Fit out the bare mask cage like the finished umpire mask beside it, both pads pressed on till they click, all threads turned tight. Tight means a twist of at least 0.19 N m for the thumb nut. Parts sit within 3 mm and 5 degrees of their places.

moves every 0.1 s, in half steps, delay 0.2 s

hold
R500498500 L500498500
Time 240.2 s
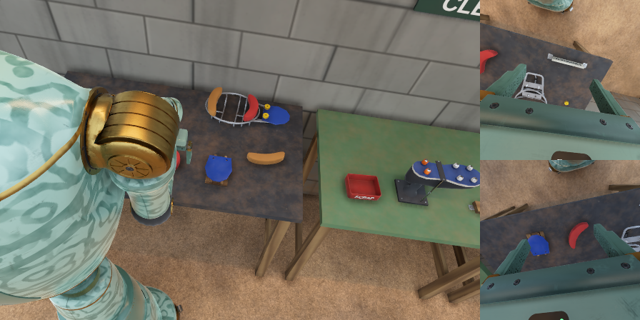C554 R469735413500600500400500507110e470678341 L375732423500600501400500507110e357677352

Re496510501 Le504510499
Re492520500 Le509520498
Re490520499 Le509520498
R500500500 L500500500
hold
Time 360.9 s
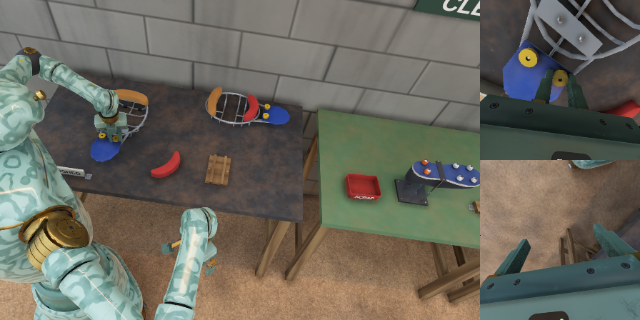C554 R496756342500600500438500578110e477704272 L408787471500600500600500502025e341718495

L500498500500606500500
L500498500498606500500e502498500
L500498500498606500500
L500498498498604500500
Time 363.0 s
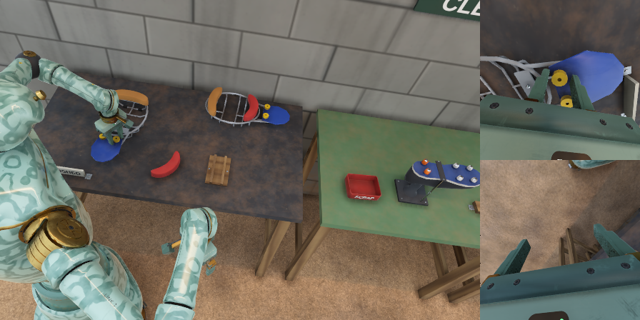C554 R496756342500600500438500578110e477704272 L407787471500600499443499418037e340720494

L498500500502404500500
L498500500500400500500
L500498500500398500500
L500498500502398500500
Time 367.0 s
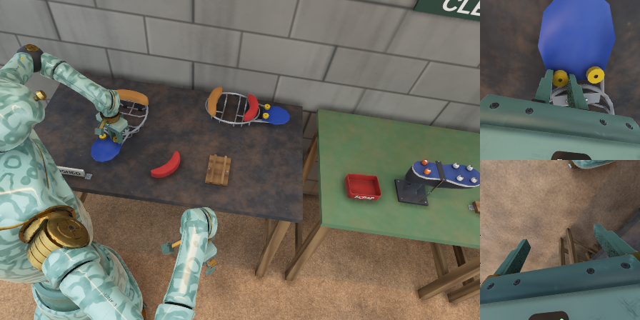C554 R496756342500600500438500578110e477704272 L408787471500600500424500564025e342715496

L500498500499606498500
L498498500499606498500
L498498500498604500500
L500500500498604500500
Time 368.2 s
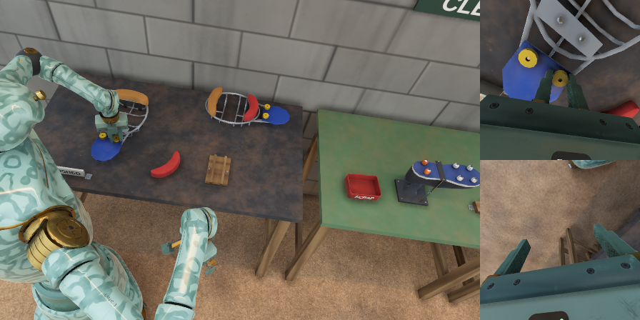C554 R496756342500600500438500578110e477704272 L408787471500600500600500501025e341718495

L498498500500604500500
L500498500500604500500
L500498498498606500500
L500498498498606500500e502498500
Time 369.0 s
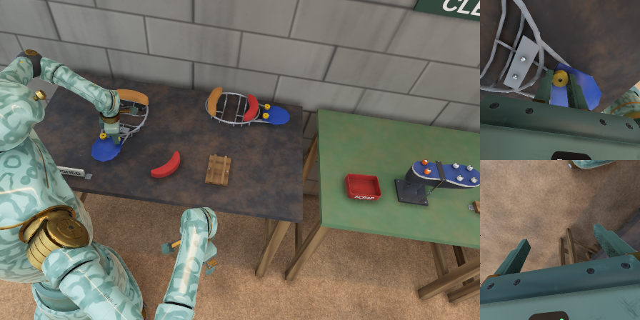C554 R496756342500600500438500578110e477704272 L408787471500600501488501401025e341720494

L499498498496598499500
L499498498498560500500
L500498498498522500500
hold
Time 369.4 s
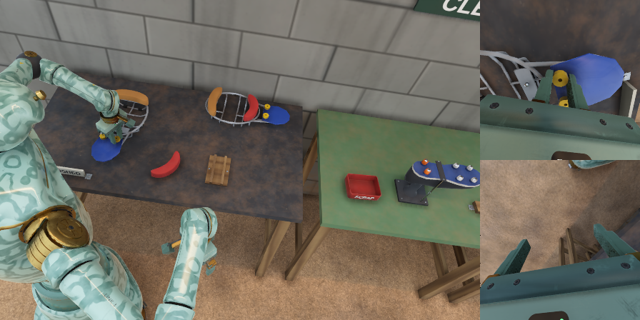C554 R496756342500600500438500578110e477704272 L408787471500600501437501422025e340721494

hold
L498498500498500501511
hold
hold
L500498500500498500500
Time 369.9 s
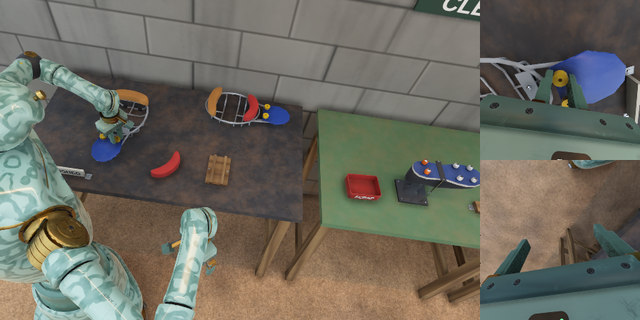C554 R496756342500600500438500578110e477704272 L408787471500600500436500423036e340721494

L500498500500492500500
L500500500500456500500
L500500500500416500500
L498498500502398500500
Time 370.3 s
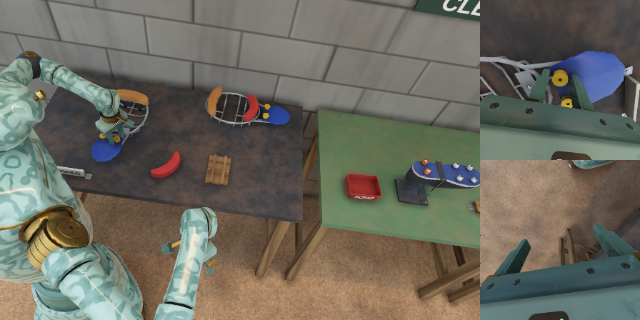C554 R496756342500600500438500578110e477704272 L408787471500600500448500414036e340721494

L498498500502396500500
L498500500502394500500
L500500500500394500500
L500500500500396500500
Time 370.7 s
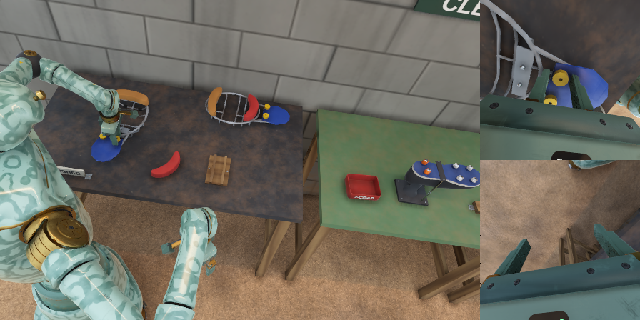C554 R496756342500600500438500578110e477704272 L408787471500600500514500401036e340720494

L500500500501396502500
L500498498501394502500
L499498498500396500500
L498500500500396500500
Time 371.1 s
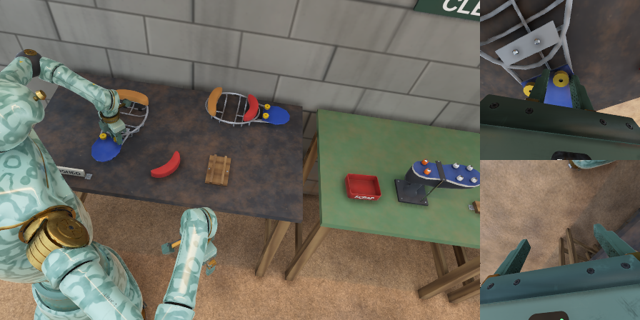C554 R496756342500600500438500578110e477704272 L408787471500600500587500451036e341719495

L500500500502394500500
L500498500502394500500
L500498500502396500500e503488503
L498500500500396502500
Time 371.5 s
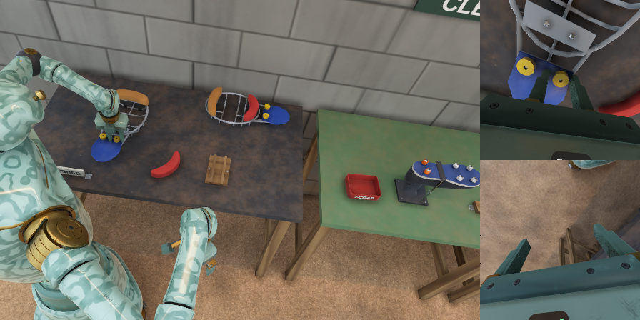C554 R496756342500600500438500578110e477704272 L408787471500600500596500528036e341718495

L498500500500396500500
L500500500502394500500
L500500500501394502500
L500498500500396500500
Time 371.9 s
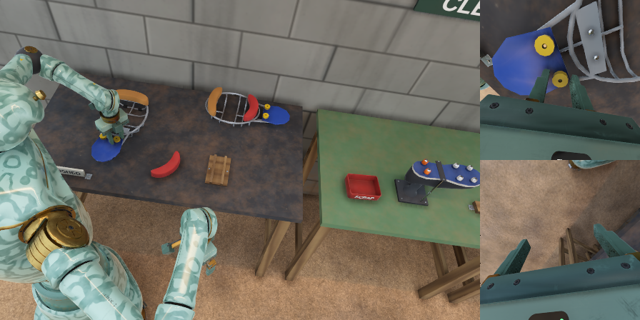C554 R496756342500600500438500578110e477704272 L408787471500600500546500589036e342716495

L500498500500394500500
L498500500500396500500
L498500500502394500500
L500498500502394500500
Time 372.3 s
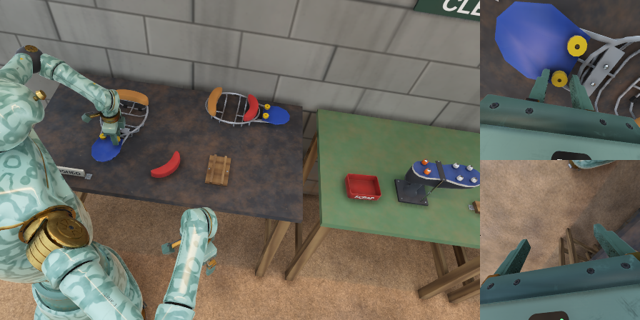C554 R496756342500600500438500578110e477704272 L408787471500600500478500598036e342715495

L500498498500396500500
L500500500500394500500
L498500500500402500500
L498498500500440500500
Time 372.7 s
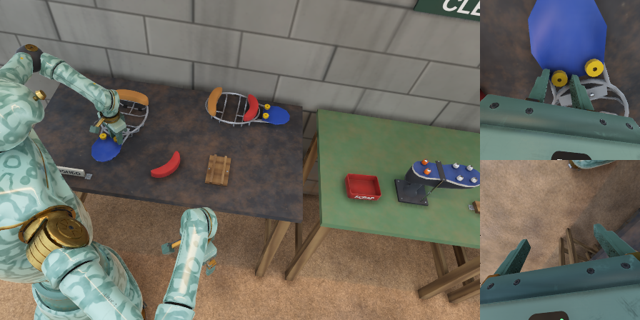C554 R496756342500600500438500578110e477704272 L408787471500600500414500551036e342714496

L500498500
hold
L500500500500500500500
hold
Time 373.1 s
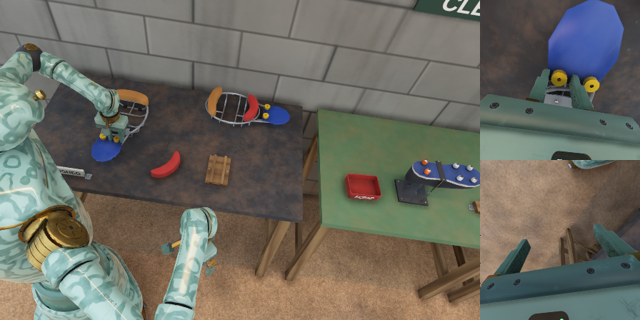C554 R496756342500600500438500578110e477704272 L408787471500600500401500517036e342714496

L499500498500500500479
hold
hold
hold
L500500500500508500500
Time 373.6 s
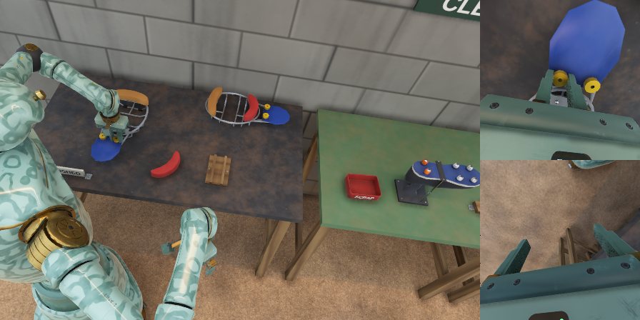C554 R496756342500600500438500578110e477704272 L408787471500600500401500516023e342714496

L500500500500544500500
L500500500500580500500
L500500500500598500500
L500500500498600500500e502498500
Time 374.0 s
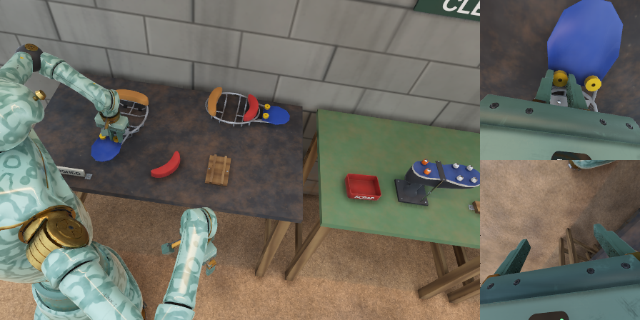C554 R496756342500600500438500578110e477704272 L408787471500600500408500539023e342714496

L500500500498600500500
L500500500498602500500
L500498500498602500500
L500498500498600500500
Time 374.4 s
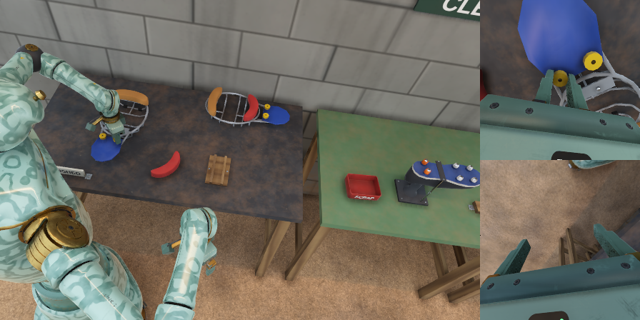C554 R496756342500600500438500578110e477704272 L408787471500600500460500592023e342715496

L500498500498600500500
L498500500498600500500
L498498500496600499500
L500498500496600499500
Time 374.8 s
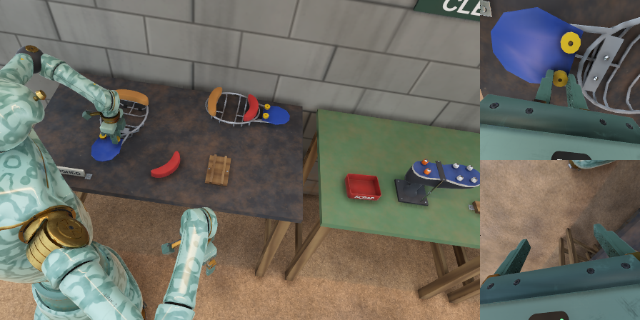C554 R496756342500600500438500578110e477704272 L408787471500600501544499590023e342716495

L500500500498600500500
L500500500498600500500
L500498500498600500500
L498498500498600500500
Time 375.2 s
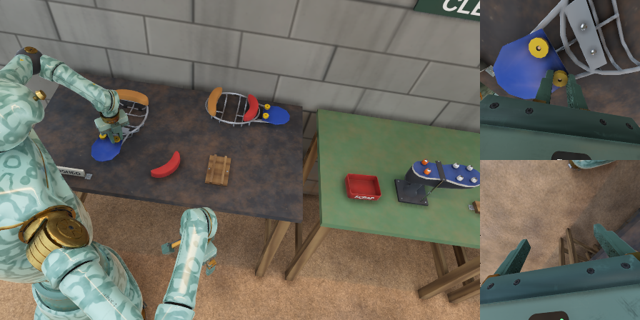C554 R496756342500600500438500578110e477704272 L408787471500600500590499543023e341717495

L498498500498600500500
L500498500498602500500
L500498500498602500500
L500498500498596500500
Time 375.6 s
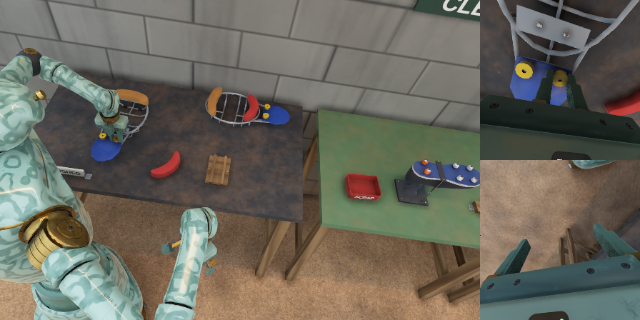C554 R496756342500600500438500578110e477704272 L408787471500600500591500458023e341718495

L498500500498574500500
L498502500498550500500
L498504500498540500500
L498504500498538500500
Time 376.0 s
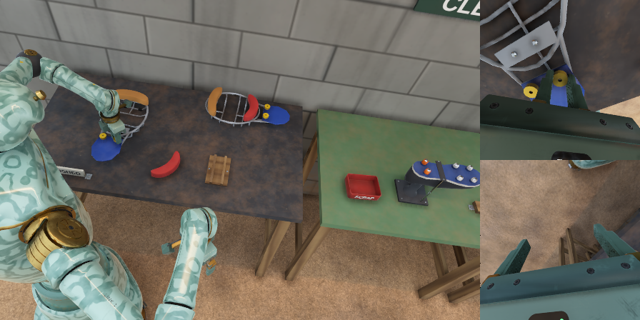C554 R496756342500600500438500578110e477704272 L408787471500600500557500418023e341719494

L498506500498538500500
L499506498498538500500
L499506498498538500500
L499506498498538500500
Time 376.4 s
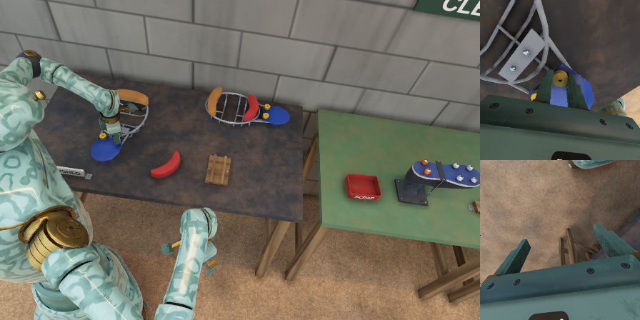C554 R496756341500600500438500578110e477704272 L408787471500600501530501405023e341720494

L498506500498538500500
L498506500498538500500
L498506500498540500500
L499506498498538500500
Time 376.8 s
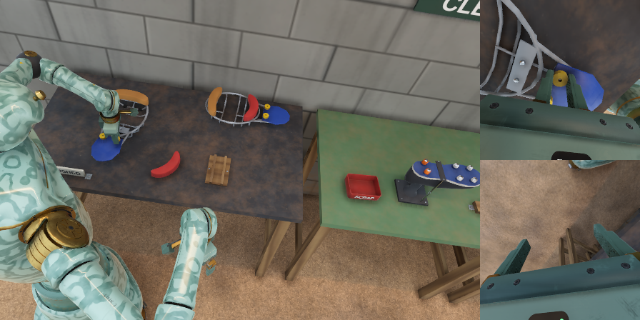C554 R496756341500600500438500578110e477704272 L408787471500600501498501400023e340720494

L499506498498524500500
hold
hold
L498502500
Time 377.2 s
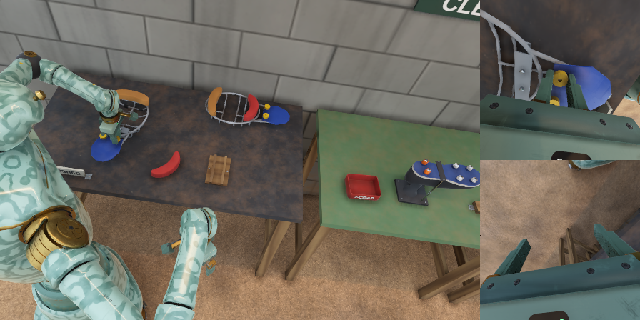C554 R496756341500600500438500578110e477704272 L408787471500600500480500402023e340721494

L498500500500500502515
hold
hold
L500498500
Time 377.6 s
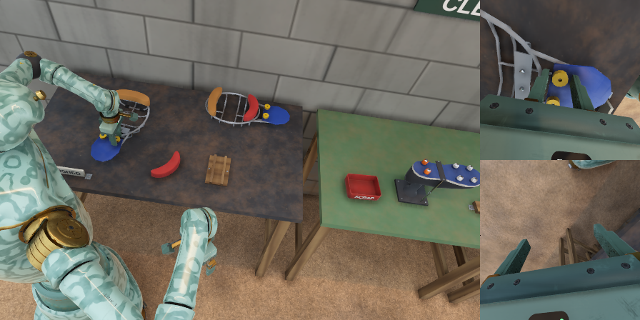C554 R496756342500600500438500578110e477704272 L408787471500600500480500402038e341721494

hold
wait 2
L500474500
L502450499500498498500e502470509
L518446492500488500500
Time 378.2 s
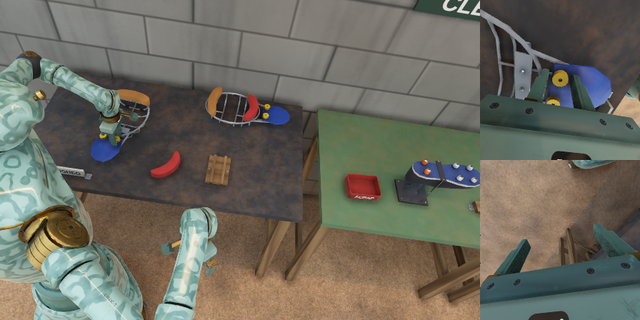C554 R496756342500600500438500578110e477704272 L408785471500600500480500402038e341720494

L539452485500476502500
L561468478500464500500
L575484472500456500524
L589492467500448500500
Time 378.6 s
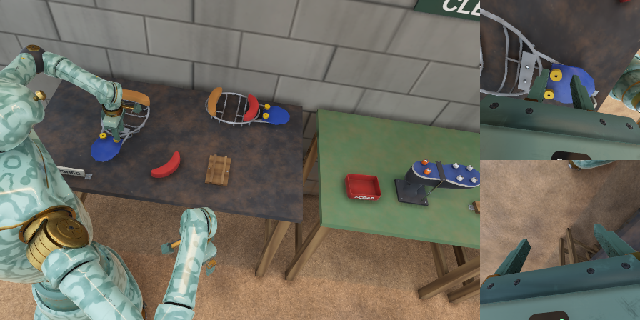C554 R496756342500600500438500578110e477704272 L419775467500600500502500400041e349714495

L598496465502442500500
L604500463502440499500
L602506462500440498500
L594512464500442498500
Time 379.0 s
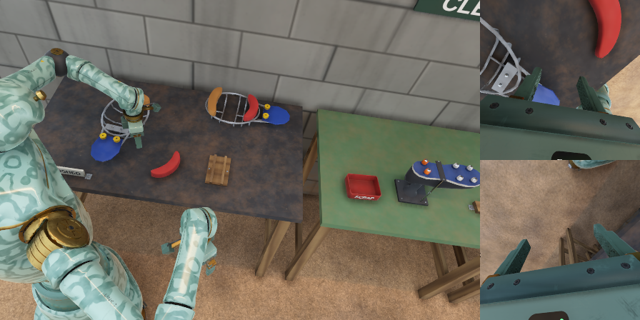C554 R496756342500600500438500578110e477704272 L437774460499600500539500408062e372714490

L585518468500450498500
L568528474500460498500
L552540480500468498500
L532546488500480498500
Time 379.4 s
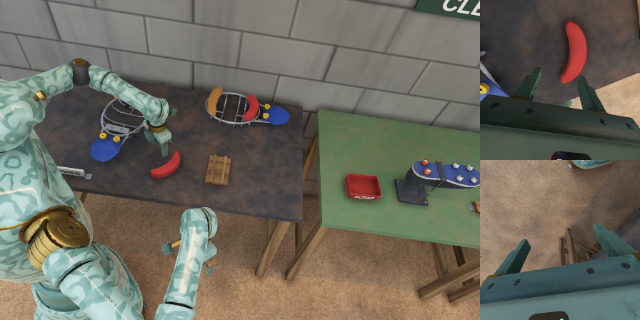C554 R496756342500600500438500578110e477704272 L456778453499600500571500429062e390715480

L514542495500492498500
L504526499
L500508500
hold
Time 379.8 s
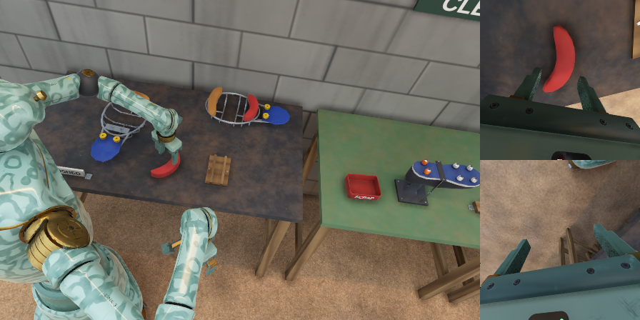C554 R496756342500600500438500578110e477704272 L461786452500600500577500436062e394720475

hold
L501522496
L504542491
L504548491
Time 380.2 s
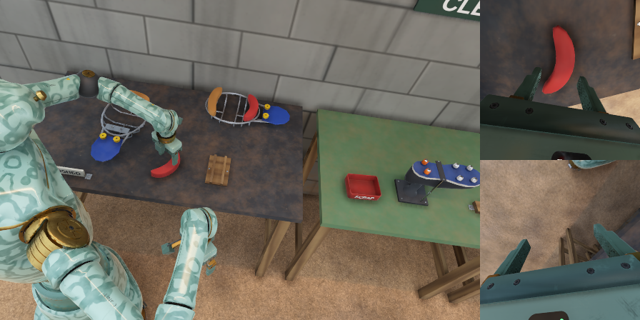C554 R496756342500600500438500578110e477704272 L461788451500600500577500436062e394721475

L501546494
L501542496
L500538500
L500520500
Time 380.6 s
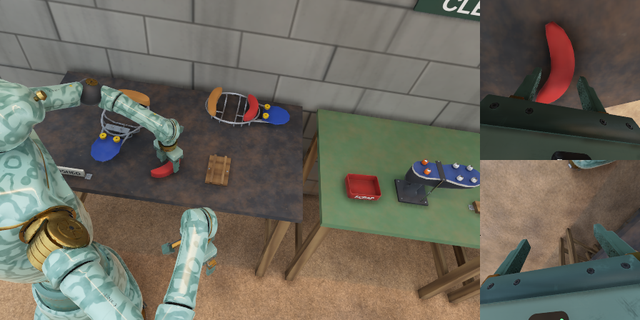C554 R496756342500600500438500578110e477704272 L462799450500600500577500436062e395727471

hold
L498500500
hold
hold
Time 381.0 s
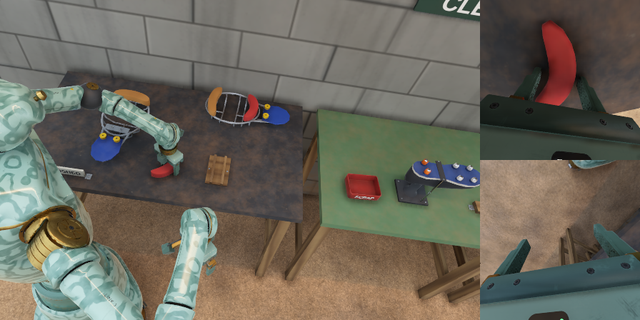C554 R496756342500600500438500578110e477704272 L462802450500600500577500436062e395729470

L500498500
L500498500500500500460
L500498500500500500460
L500498500500500500460
L500498500500500500490
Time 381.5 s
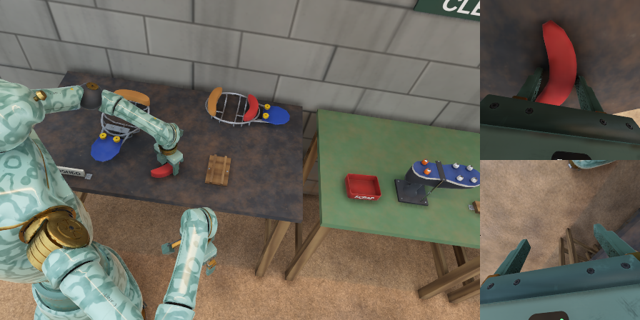C554 R496756342500600500438500578110e477704272 L462802450500600500577500436040e395729470

L500500500500500500490
L498500500500500500490
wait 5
L500476500
L500450500
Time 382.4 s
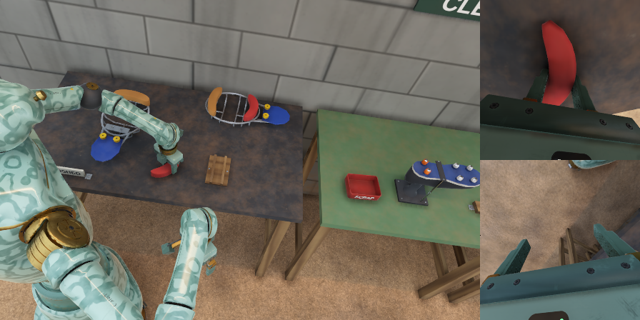C554 R496756342500600500438500578110e477704272 L462802450500600500577500436039e395729470

L495426503500502500500
L488412507500506500500e492446531
L470414519500516502500e478444540
L451424531500526502500
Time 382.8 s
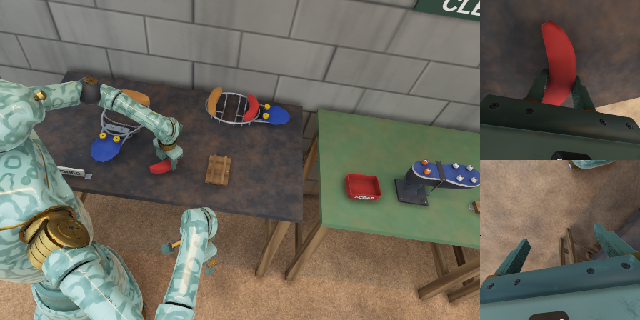C554 R496756342500600500438500578110e477704272 L461787451501600500576500435039e393720475

L434440541500536502500
L424458547500542502500
L416472553498544501500
L414484555498546501500
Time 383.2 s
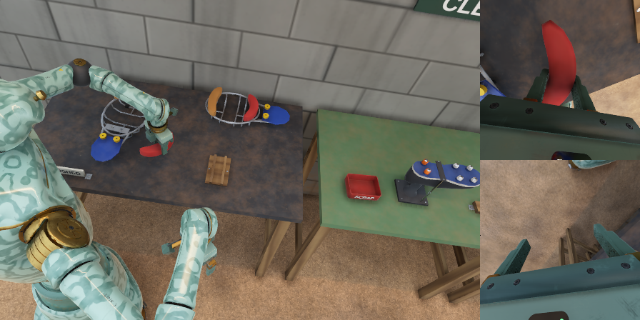C554 R496756342500600500438500578110e477704272 L450774458501600501560500420039e380713487

L412492554500548502500
L410498555500548502500
L412502556500546500500
L414504555500546500500
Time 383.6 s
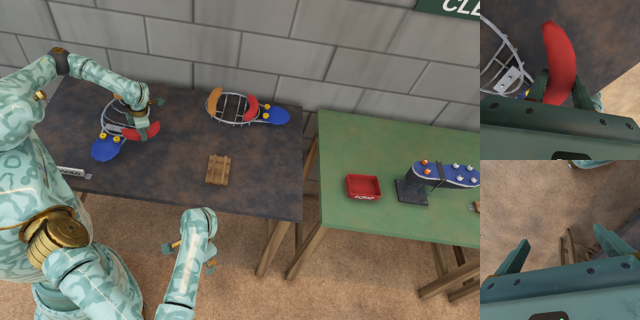C554 R496756342500600500438500578110e477704272 L431771470500600500529500404039e360713494

L421506550500542502500
L430508542500536502500
L439516536500532500500
L448522532500528500500
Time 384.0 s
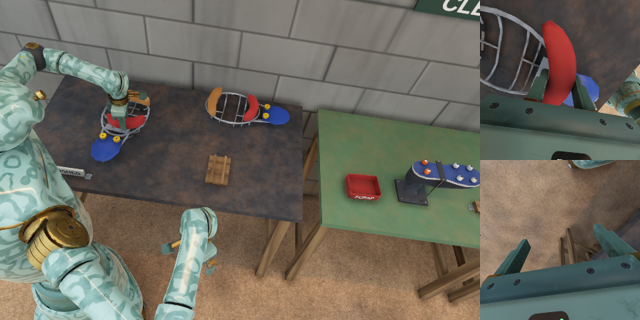C554 R496756342500600500438500578110e477704272 L411773482500600500493500400039e340713496

L468536519500516500500
L490544508500506500500
L498538500
L500526498
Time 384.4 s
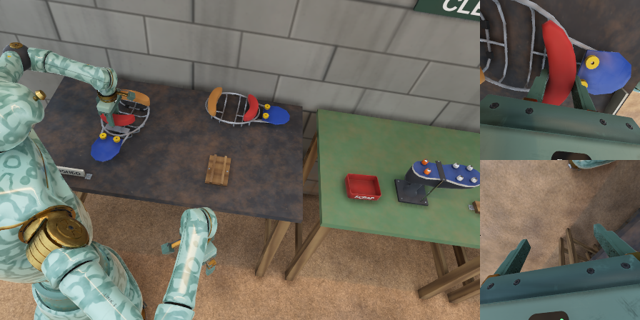C554 R496756342500600500438500578110e477704272 L404780487500600500479500402039e333715495

L500512500
hold
hold
L500506498
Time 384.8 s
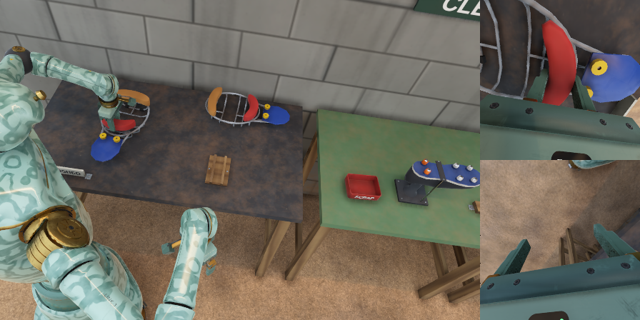C554 R496756342500600500438500578110e477704272 L404784487500600500479500402039e333717494

L500512498
L500512500
L500510500
L498510500
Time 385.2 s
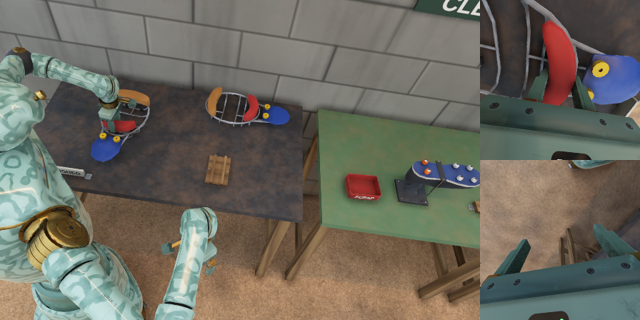C554 R496756342500600500438500578110e477704272 L404786487500600500479500402039e333718494

L498510500
hold
hold
hold
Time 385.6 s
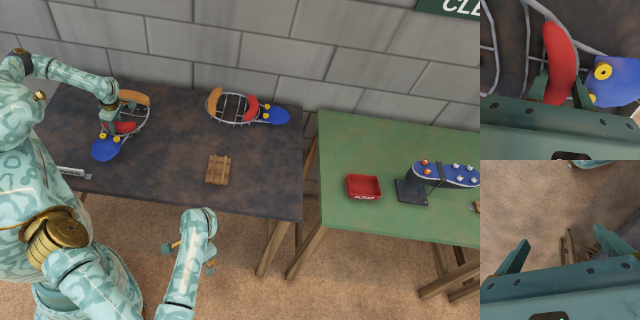C554 R496756341500600500438500578110e477704272 L404787487500600501479501402039e333718494

L498512500
L498518500
L498524500
L498528500
L499528498
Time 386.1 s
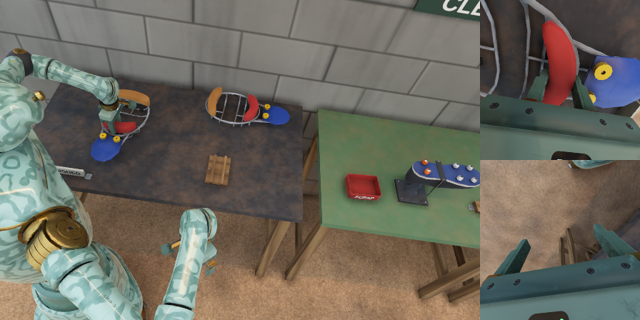C554 R496756341500600500438500578110e477704272 L404788487500600501479501402039e334719494

hold
L498518500
L498508500
L499498498
